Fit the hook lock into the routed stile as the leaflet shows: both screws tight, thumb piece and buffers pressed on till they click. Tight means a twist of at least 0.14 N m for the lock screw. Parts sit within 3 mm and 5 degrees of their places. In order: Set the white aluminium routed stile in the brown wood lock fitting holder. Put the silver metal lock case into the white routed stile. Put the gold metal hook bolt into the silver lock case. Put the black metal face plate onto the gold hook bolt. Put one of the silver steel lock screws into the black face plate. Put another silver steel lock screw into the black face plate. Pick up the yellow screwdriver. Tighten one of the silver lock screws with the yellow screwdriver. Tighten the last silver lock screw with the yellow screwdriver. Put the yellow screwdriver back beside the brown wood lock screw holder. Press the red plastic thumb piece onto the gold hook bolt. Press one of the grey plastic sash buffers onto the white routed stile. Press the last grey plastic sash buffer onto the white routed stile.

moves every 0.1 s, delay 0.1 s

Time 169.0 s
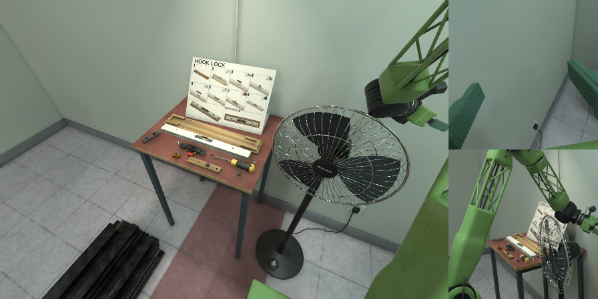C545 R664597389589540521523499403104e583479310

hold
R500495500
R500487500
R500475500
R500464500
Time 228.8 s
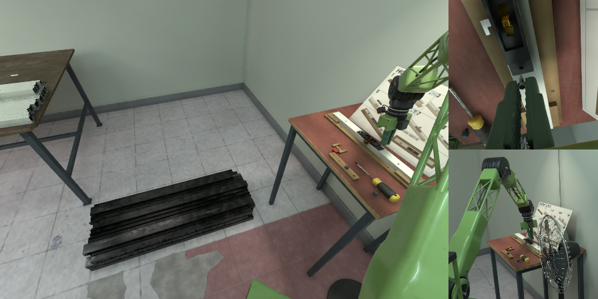C545 R668652411508597478595500533008e619516347

hold
R500501499
R501505499
R501507499
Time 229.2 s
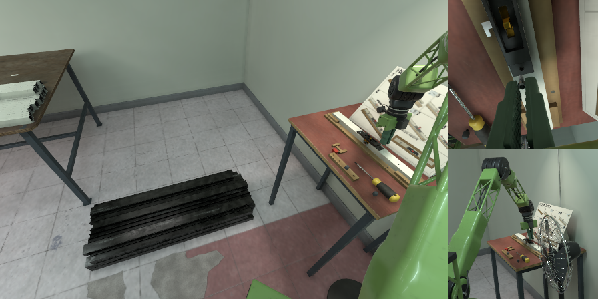C545 R668652411508597479595499533008e619516347

R500508500
R500507500
R500506500
R500504500
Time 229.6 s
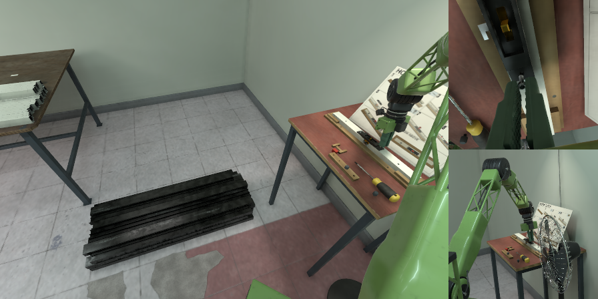C545 R668656411508597479595499533008e620518349

R500502500
R500501500
hold
hold
R500502500
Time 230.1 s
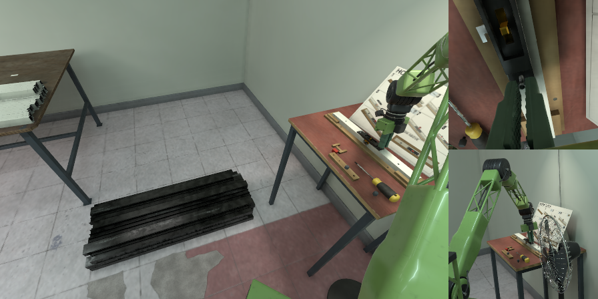C545 R668656411508597479595499533008e620518349

R500503501
R500504501
R500504500
R500503500
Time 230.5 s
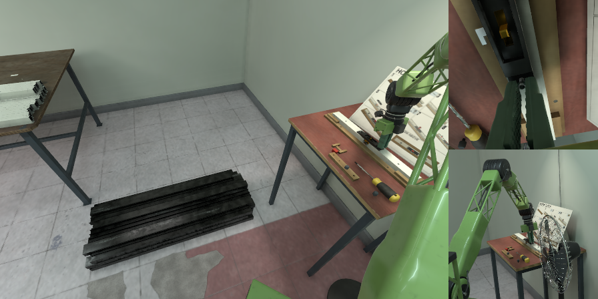C545 R668658411508597479595500533008e621519350

R500502500
hold
hold
hold
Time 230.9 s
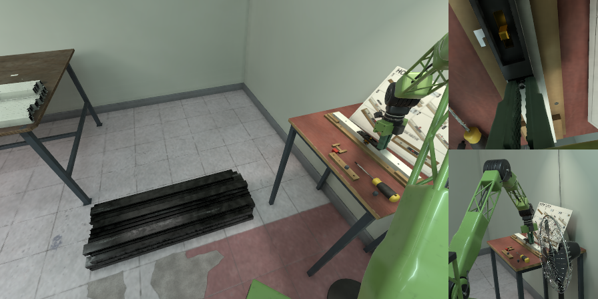C545 R668659411508597479595499533008e621519350

R500500500500500500510
R500500500500500500508
hold
hold
hold
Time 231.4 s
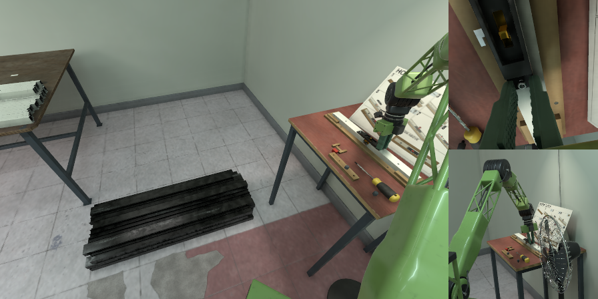C545 R668658411508597479595499533016e621519350

hold
R500495500
R499490500
R499485498500497501500
R498484495500492503528
R497487491500484505500
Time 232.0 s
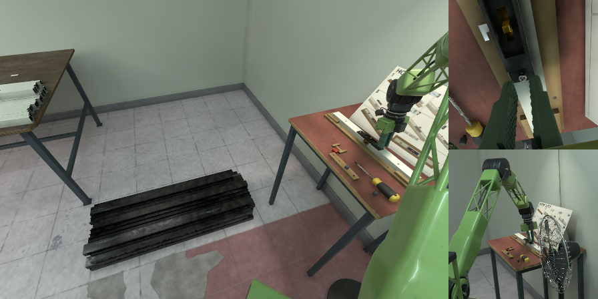C545 R668655410508597479594500534016e620517348

R495491487500476506500
R494496483500470507500
R493498480500466508500
R493499479500465508500
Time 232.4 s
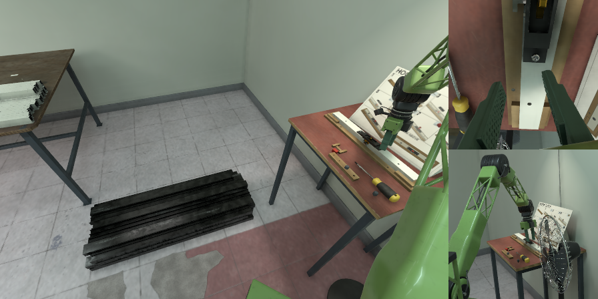C545 R666651405506598481577507563044e619511343

R493499479501464508500
R493500480501464508500
R493499480501464507500
R492500480501464506500
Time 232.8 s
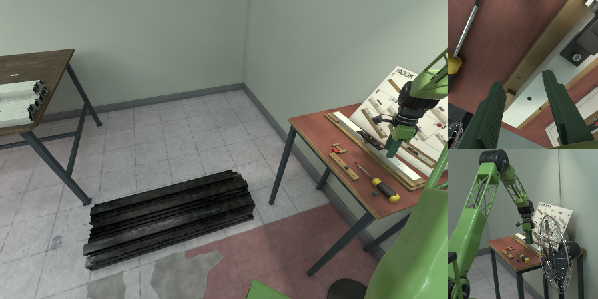C545 R663650396503599485532513594044e618506336

R493499479502464506500
R493499480502465506500
R493500480502465506500
R492500480502464505500
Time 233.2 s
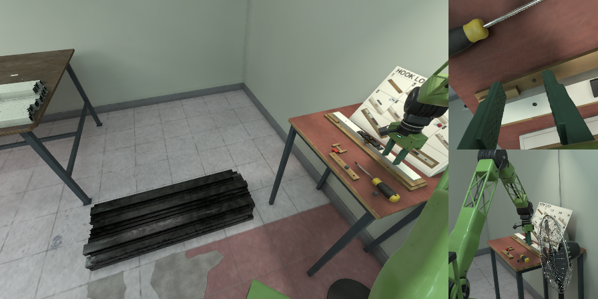C545 R659650386501599489472511595044e617500328

R493499480502464504500
R493499480502464503500
R493500479502464503500
R493499479502465503500
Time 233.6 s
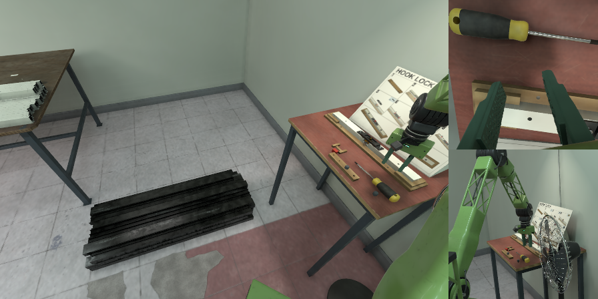C545 R656650377501600493426505567044e616495322

R493500480502465503500
R493499480502465502500
R493499480502464501500
R493500480502464501500
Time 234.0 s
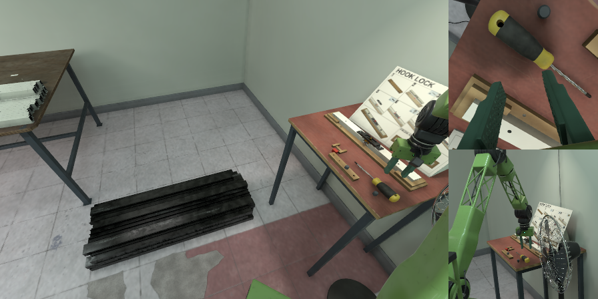C545 R653650368500600497402501520044e614491316

R494500480502466501500
R495499484502473500500
R496500489501480500500
R498500494500489500500
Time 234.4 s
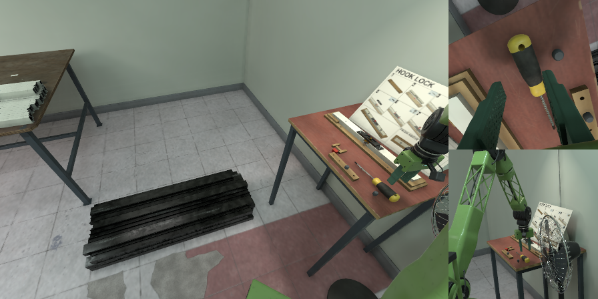C545 R651650361500600500403500475044e614488312

hold
hold
hold
R500508500
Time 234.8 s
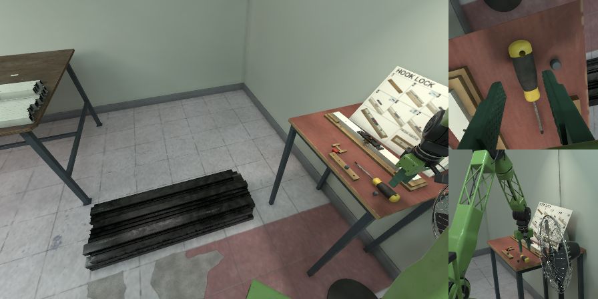C545 R651650360500600500405500469044e613488312

R499516499
R499524499
R499526499501501500500
R500524500
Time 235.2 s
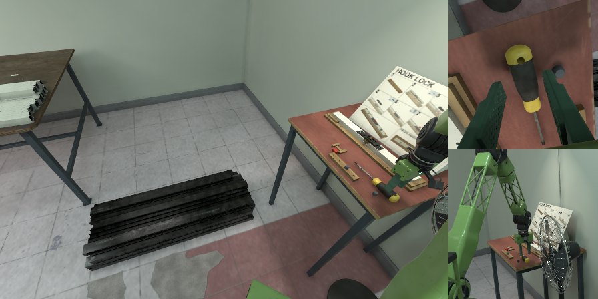C545 R650659360500600500405500470044e618493317

R500520499
R500516500
R500513500
R500508500
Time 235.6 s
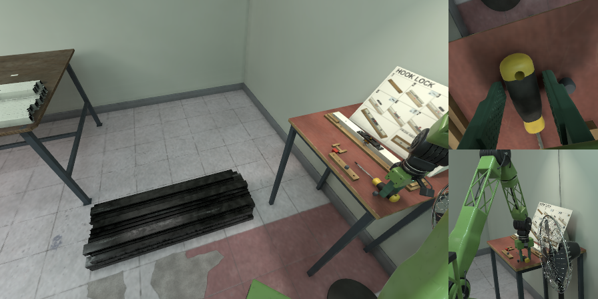C545 R650666359500600500405500470044e621497321

R500503500
hold
R500500500499500500460
R500500500500500500460
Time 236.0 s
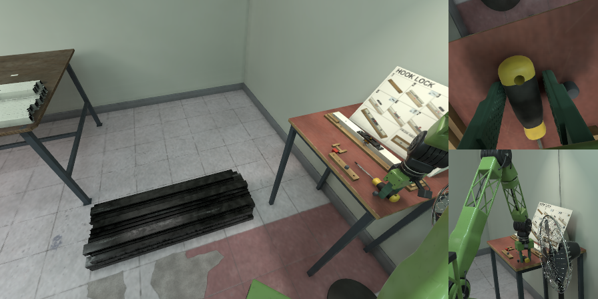C545 R650667359500600500405500470043e622498322

R500500500500500500460
R500500500500500500467
hold
hold
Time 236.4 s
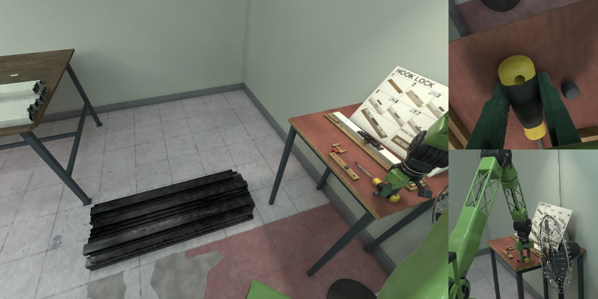C545 R650667359500600500405500470033e622498322

hold
R500489500494500499500
R500478500487499497500
R501468502482498494500
R504461506477497492500
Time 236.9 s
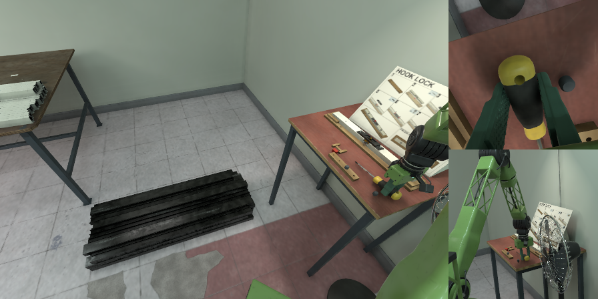C545 R650663359502600491405499469033e618496323

R505457511473494490500
R506457517471492488500
R505457523470490487500
R504458530469486485500
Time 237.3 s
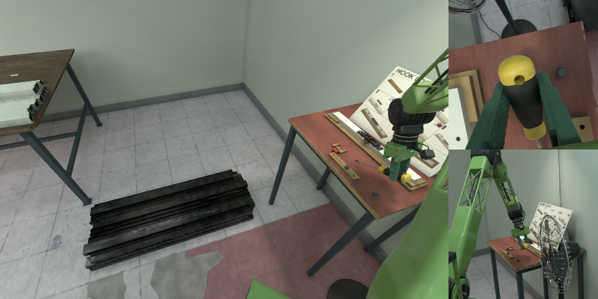C545 R653643365520586453408500460033e605498334

R502459538468483482500
R496465543468479478500
R490471546470476476500
R483479544474475476500
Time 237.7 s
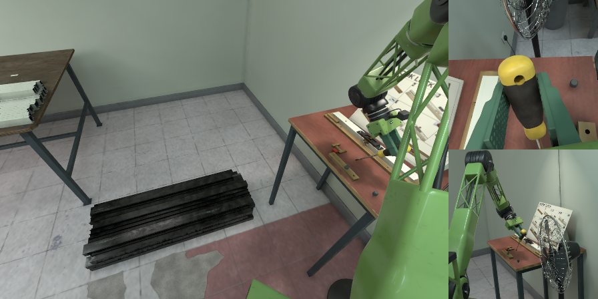C545 R652627381555548432422500437033e591511354

R479487539478475477500
R478494530483477479500
R479499521488481482500
R487504511493489490500
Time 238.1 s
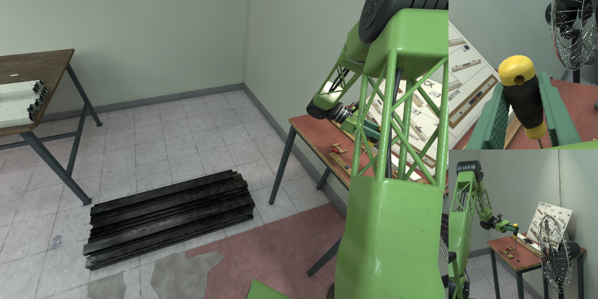C545 R643622396585508448448500415033e578521367

R495507505498496497500
R498506502502499504500
R495508503506500510500
R493510503509500517500
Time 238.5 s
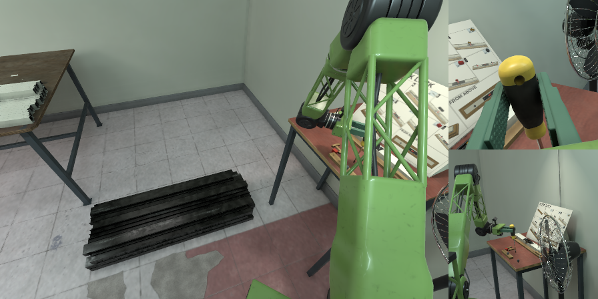C545 R641623398589502454454500411033e576523369

R492512504511500522500
R492512505513500525500
R491512506514500528500
R490512505515500530500
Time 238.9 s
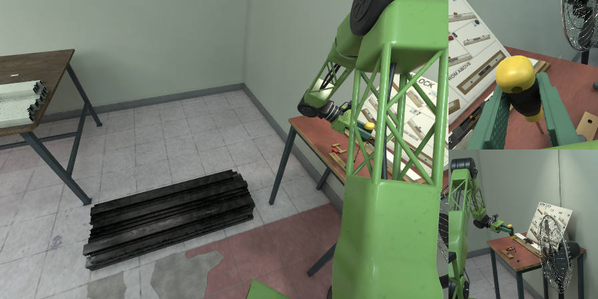C545 R637626400584533457454500411032e574512359

R489512506516500531500
R489512506516500531500
R489511506516500530500
R490510506515500528500
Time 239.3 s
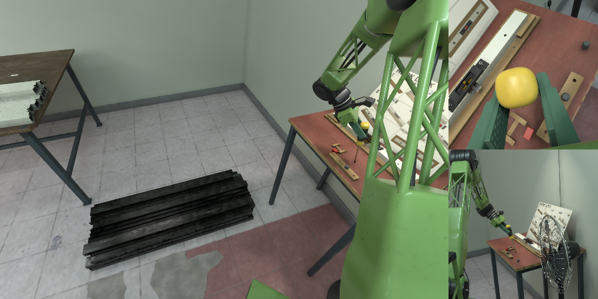C545 R632630402558576470454500411031e580498342

R491509505514500526500
R493508505512500522500
R494507504510500518500
R497506503506500511500
